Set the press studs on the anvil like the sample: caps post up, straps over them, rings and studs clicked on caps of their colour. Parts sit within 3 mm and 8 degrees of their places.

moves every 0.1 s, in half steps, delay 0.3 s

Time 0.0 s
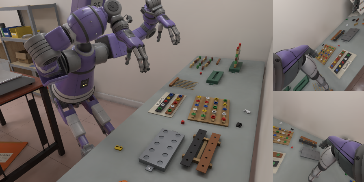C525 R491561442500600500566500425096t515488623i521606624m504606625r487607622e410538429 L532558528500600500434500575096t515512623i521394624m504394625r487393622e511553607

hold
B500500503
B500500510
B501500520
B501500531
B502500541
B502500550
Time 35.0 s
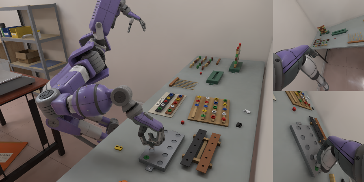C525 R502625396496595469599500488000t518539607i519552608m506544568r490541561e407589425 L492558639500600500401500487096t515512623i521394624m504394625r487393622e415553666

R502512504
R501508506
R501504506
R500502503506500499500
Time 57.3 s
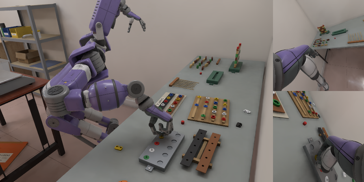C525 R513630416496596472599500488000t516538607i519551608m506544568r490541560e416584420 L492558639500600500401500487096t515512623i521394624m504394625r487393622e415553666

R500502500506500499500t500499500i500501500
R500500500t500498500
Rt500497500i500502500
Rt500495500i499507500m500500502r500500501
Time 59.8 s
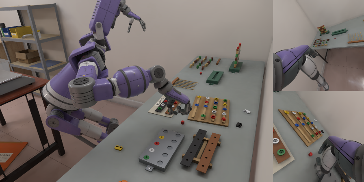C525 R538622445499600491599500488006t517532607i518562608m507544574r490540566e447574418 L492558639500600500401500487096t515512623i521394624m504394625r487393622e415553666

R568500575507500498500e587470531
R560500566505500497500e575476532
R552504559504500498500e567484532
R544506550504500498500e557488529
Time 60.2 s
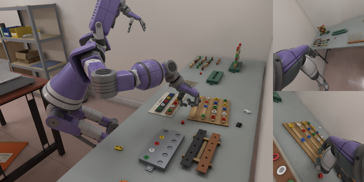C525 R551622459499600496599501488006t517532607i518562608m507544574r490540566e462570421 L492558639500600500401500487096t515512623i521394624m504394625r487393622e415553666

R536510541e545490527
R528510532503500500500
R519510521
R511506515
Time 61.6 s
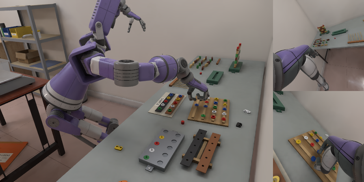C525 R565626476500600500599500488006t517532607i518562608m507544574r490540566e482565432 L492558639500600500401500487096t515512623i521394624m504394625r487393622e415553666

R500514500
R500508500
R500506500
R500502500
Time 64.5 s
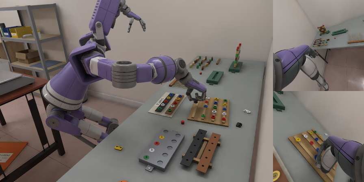C525 R562624473500600499599499488000t518538606i520551608m507544569r490541561e479566431 L492558639500600500401500487096t515512623i521394624m504394625r487393622e415553666

R427500418482500503500
R427500418482500503500
R429500420482500503500
R427500418482500503500e411532485
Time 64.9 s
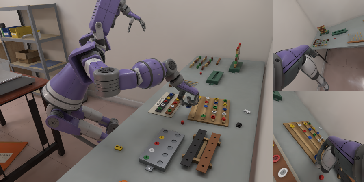C525 R546622455499599488599499488000t518538606i520551608m507544569r490541561e460570421 L492558639500600500401500487096t515512623i521394624m504394625r487393622e415553666

R432502425485500503500e417534493
R437502429486500504500e422534497
R445504438487500503500e431530502
R451510446490500502500
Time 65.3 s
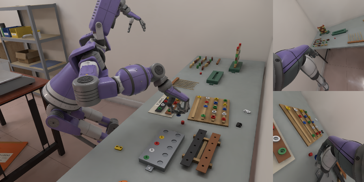C525 R533622440498597478599499488000t518538606i520551608m507544569r490541561e446575418 L492558639500600500401500487096t515512623i521394624m504394625r487393622e415553666

R462512458494500501500
R471512466
R481508476
R487506484499500502500
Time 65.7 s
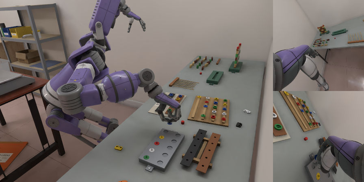C525 R522623428497595470599500488000t518538606i520551608m507544569r490541561e431581418 L492558639500600500401500487096t515512623i521394624m504394625r487393622e415553666

hold
R497502497
hold
hold
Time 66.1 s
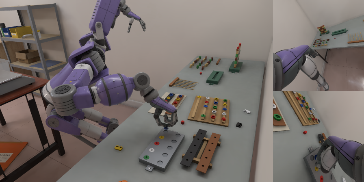C525 R518625423496595469599500489000t518538606i520551608m507544569r490541561e424583419 L492558639500600500401500487096t515512623i521394624m504394625r487393622e415553666

hold
R500504503
R500510503
R499516504
R501518506
R501516506
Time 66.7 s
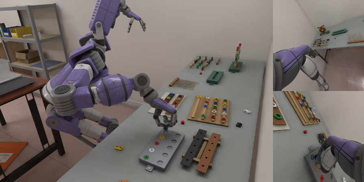C525 R518626424496595469599500488000t518538606i520551608m507544569r490541561e424583419 L492558639500600500401500487096t515512623i521394624m504394625r487393622e415553666

R500512503
R500508503
R501504506501500498500
R501502506507500498500
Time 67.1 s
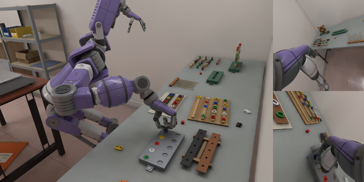C525 R518629424496595469599500488000t518538606i520551608m507544569r490541561e424582419 L492558639500600500401500487096t515512623i521394624m504394625r487393622e415553666

R500502503513500497500
R501502498517500498500
R500502497520500498500i500498500e489512504
R500502497514500499500t500501500i500499500
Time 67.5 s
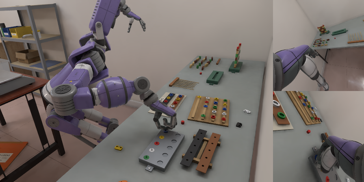C525 R518630425497596473599500488000t517538606i520551608m507544569r490541561e424583419 L492558639500600500401500487096t515512623i521394624m504394625r487393622e415553666

Rt500499500i500501500
R500500500503500500500t500498500
Rt500497500i500502500
Rt500493501i499510500m500500503r500500502
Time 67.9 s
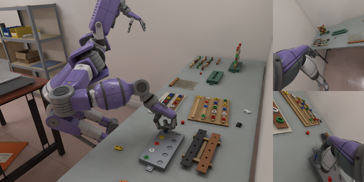C525 R518630425498598482599500488000t517538606i520551608m507544569r490541561e422584419 L492558639500600500401500487096t515512623i521394624m504394625r487393622e415553666

Rt500495501m500500504r500499503
Rt500498500m500500504r500499504
Ri499502500m500500503
hold
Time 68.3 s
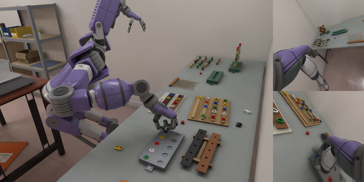C525 R518630425498599483599500488005t517532607i519559608m507544571r490541563e422584419 L492558639500600500401500487096t515512623i521394624m504394625r487393622e415553666

Rr500500501
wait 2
R500492500
R503482503
R514468512
R529464524503500500500
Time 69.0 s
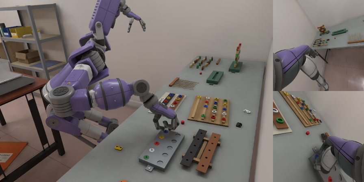C525 R518630425498599483599500488005t517532606i518561608m507544574r490540566e422584419 L492558639500600500401500487096t515512623i521394624m504394625r487393622e415553666

R552470541506500499500
R572482555506500499500
R582492564506500499500
R586498569507500498500
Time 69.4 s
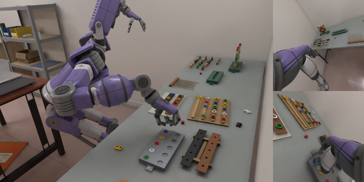C525 R521625428498599484599500488005t517532606i518561608m507544574r490540566e425583419 L492558639500600500401500487096t515512623i521394624m504394625r487393622e415553666

R586498569508500499500
R586498569508500499500
R587498570510500498500
R587498567508500496500e595466533 Le500502500
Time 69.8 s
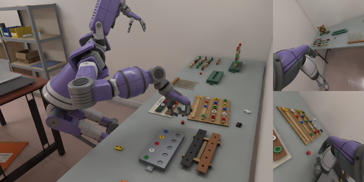C525 R539622442499599489599500488005t517532606i518561608m507544574r490540566e450573418 L492558639500600500401500487096t515512623i521394624m504394625r487393622e415553666

R582498564507500498500
R576498561507500498500
R568504556
R558508546504500498500
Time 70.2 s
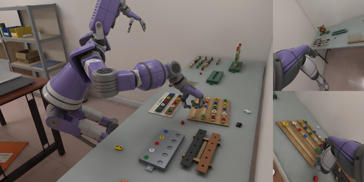C525 R557622456499600495599500488005t517532606i518561608m507544574r490540566e470566425 L492558639500600500401500487096t515512623i521394624m504394625r487393622e415553666

R544510534504500498500
R537512528
R524508518
R515506513
